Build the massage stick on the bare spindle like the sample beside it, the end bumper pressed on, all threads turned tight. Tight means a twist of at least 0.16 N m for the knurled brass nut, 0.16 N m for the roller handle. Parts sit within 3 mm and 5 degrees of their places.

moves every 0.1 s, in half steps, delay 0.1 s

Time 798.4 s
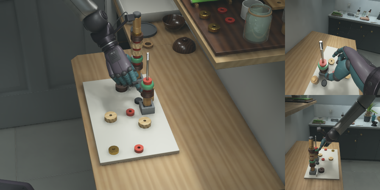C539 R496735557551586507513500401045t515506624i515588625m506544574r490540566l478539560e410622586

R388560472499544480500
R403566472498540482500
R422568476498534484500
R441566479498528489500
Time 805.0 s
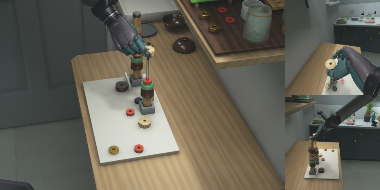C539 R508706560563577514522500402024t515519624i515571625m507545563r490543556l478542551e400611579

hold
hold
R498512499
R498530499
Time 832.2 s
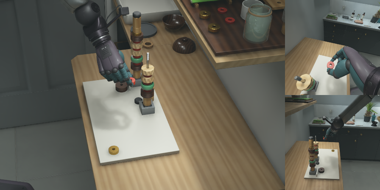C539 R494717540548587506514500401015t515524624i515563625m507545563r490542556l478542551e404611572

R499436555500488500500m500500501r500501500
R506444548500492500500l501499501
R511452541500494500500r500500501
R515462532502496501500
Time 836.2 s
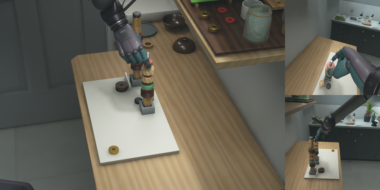C539 R508717559547587511522500402015t515524624i515563625m507545564r490543557l479541552e409615574

R497512498
hold
hold
R498500499
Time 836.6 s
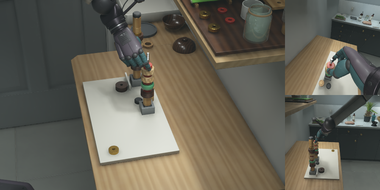C539 R508718559548587511522500402015t515524624i515563625m507545564r490543557l479541552e409615575

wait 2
Rt500504499i500497499
Rt500499500i500500501
Rt500498500i500502500
Rt500496500i500504500
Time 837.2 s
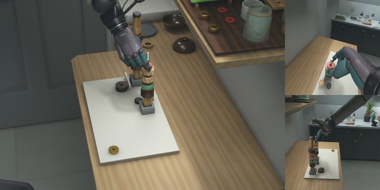C539 R508718559548587511522500402018t515522624i515564626m507545564r490543557l479541552e409615575

Rt500490500i500514500m500500502r500500502l500499502
Rt500482500i500527499r500498503
Rt500488500i500520499m500498507r500497504l500499505
Ri500509500m500498508r500499503
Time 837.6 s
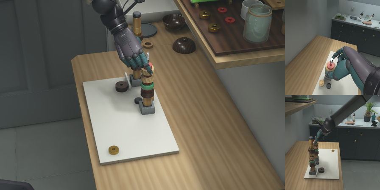C539 R508719559547587511522500402044t515507625i515587625m507544567r490541560l478540555e410616575

Rr500500502l500499504
Rm500500503r500500502
R492498497i500499500r500500502e495500507
R482498495m500500501r500500502l501500501e489496509
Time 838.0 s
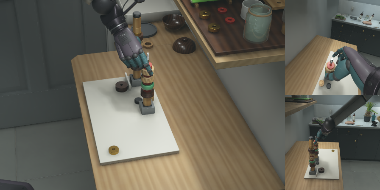C539 R508719559548587511522500402044t515506624i515588626m507543573r490540563l478539559e410615575

R462502496r500500502
R440508503499500497500r500500502
R422524515502500494500
R413544535501500491500
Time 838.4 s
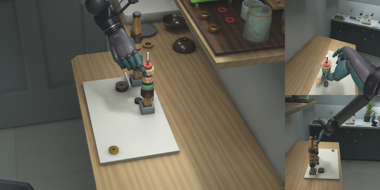C539 R502720559548587511522500402044t515506624i515587626m507543574r490540565l479539559e406614577

R413564552502500489500e462528588
R422578568502500487500
R432584575503502485500
R443586577503502485500
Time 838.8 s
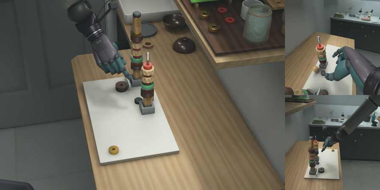C539 R488732570554583512522500402044t515506624i515587626m507543574r490540566l479539559e399620594

R452584574505500486500
R463580569503500488500e474580588
R470574562504500491500e479576573
R478568553503500492500
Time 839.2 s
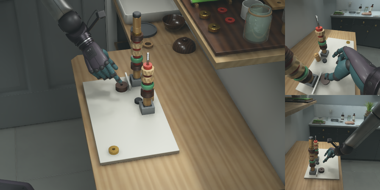C539 R482744581560579513522500402044t515506624i515587626m507543574r490540566l479539559e396629606

R488560543502500494500
R494550530
R500540522
R504528512501500498500
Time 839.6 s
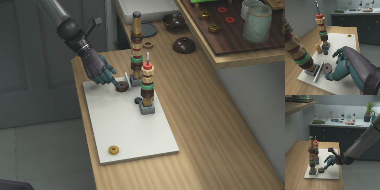C539 R480754588562577514522500402044t515506624i515587626m507543574r490540566l479539559e394640615

R503518507
hold
hold
hold
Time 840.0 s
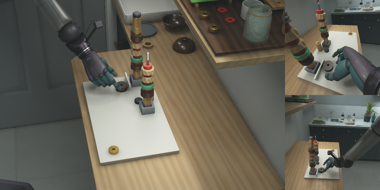C539 R481757589563577514522500402044t515506624i515587626m507543574r490540566l479539559e395644616

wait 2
R509514501t500504500i500496500
R518530502
R521536502t500504500i500496500
R516528501t500504500i500496500
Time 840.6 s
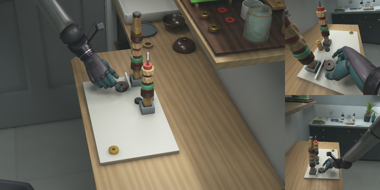C539 R483761590563577514522500402038t515510624i515583626m507543574r490540566l479539559e398648617

R508516498i500495500
Rt500503500i500495500
Rt500503500i500495500
Rt500504500i500495500
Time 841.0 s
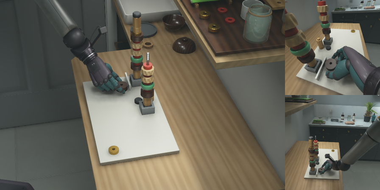C539 R484763590563577514522500402032t515513624i515578626m507543574r490540566l479539559e399650617

R498498499t500504500i500495500
Rt500504500i500494500
Rt500504500i500494500
R498496499t500500499i500498500
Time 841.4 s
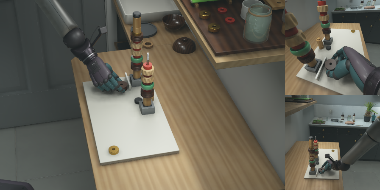C539 R485763590563577514522500402025t515517625i515572626m507543574r490540566l479539559e399650617

R498488496t500506499i500494498e494494501
R497478493t501513498i502488497m500500497r500500497l500500498e492484497
R498460484t501517497i502485496l501500497e491470492
R499442473m500500497r500500497e490454483
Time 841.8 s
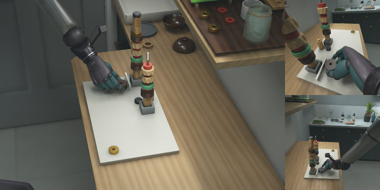C539 R484761590563577514522500402024t515518624i516570625m507543572r490540564l479539558e398649617

R503422456t501516497i501485496m500500497r500500497l501501497e489438473
R506408441m500500497r500500497e488426465
R511396430m500500497r500500497l500500498
R516392426m500500497r500500497l500500498
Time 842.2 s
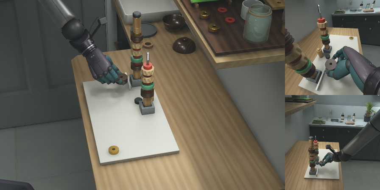C539 R486746581563577514522500402023t515518624i514570625m507543568r490540560l479540555e396636611

R521388427
R524388429m500500497r500501498l500501498
R525394435e492420427
R526400438e491430428
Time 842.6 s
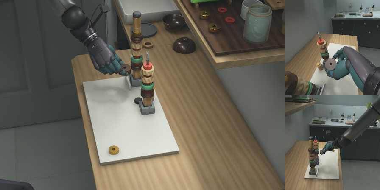C539 R489730571563577514522500402023t515518624i514570625m507543565r491541558l479540552e396625602

R524408444m500501499r499501499l500501499
R522416447
R518424452
R517432458t500516497i503485497m500501499r500502499
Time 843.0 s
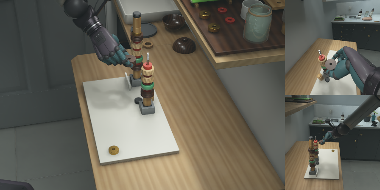C539 R493715562563577514522500402024t515518624i514570625m507544563r490542557l478541551e394614590

R515440464
R514448469
R514458473
R512466479
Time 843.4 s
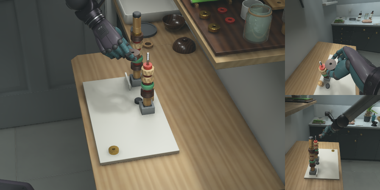C539 R497705556563577514522500402024t514519624i516570625m507545563r490543556l478541551e392607580

R512476486
R508484491
R506490495
hold
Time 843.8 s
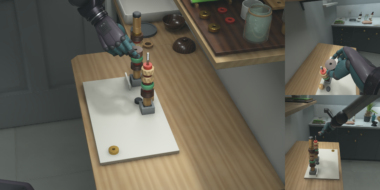C539 R498702554563577514522500402024t514519624i516570625m507545563r490543556l478541551e392606577

R499496497
hold
hold
R512498508
R528498516t502516497
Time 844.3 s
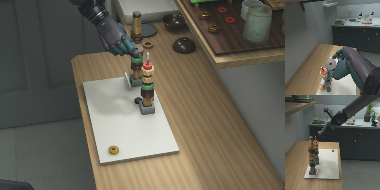C539 R499702554563577514522500402024t514519624i516570625m507545563r490543556l478541551e393606577

R539500524
R541500525e528520512
R533502520
R523504513
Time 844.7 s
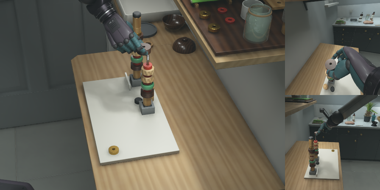C539 R505702558563577514522500402024t515519624i516570625m507545563r490543556l478541551e396608578

R512506508
R505506503
R500508500
R498508499
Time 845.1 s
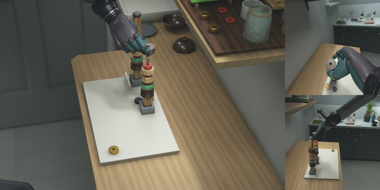C539 R508703560563577514522500402024t515519624i516570625m507545563r490543556l478541551e398610579

R498508499
R497508498
R497508498
R497508498
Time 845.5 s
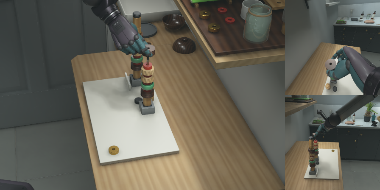C539 R508705560563577514522500402024t515519624i516570625m507545563r490543556l478541551e399611580

hold
hold
hold
hold
R498512499
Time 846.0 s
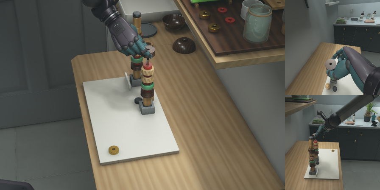C539 R508706560563577514522500402024t515519624i516570625m507545563r490543556l478541551e400611581

R498526499
R498540499
R497544498
R497538498t503516497i501485496
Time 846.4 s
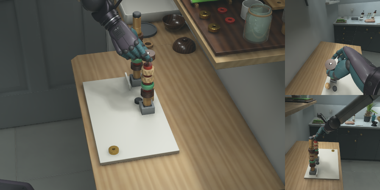C539 R508711560563577514522500402024t515519624i516570625m507545563r490543556l478541551e402614584

R497528498
R497516498
hold
hold
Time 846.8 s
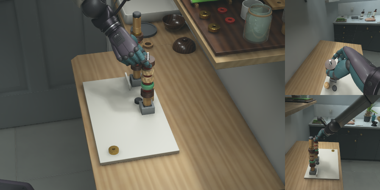C539 R508715560563577514522500402024t517518624i515570625m507545563r490543556l478541551e403617586

Rt499516497
hold
hold
Rt500508499i501492499
